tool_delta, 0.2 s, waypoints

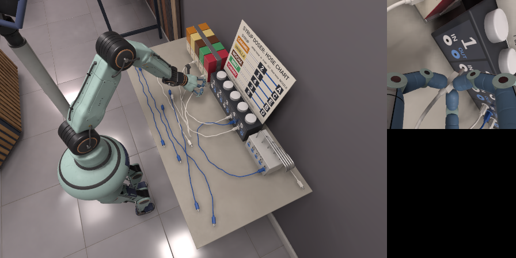R 46 970 822, 66 70 29, 67 -36 -65, 12, tips 0 -15 132, 9 5 131, -13 9 133. Base. Camera 1086, 0 87 49, 100 1 0

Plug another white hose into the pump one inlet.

R502470541500501500488t500507496i498498499m507491494 B500500500
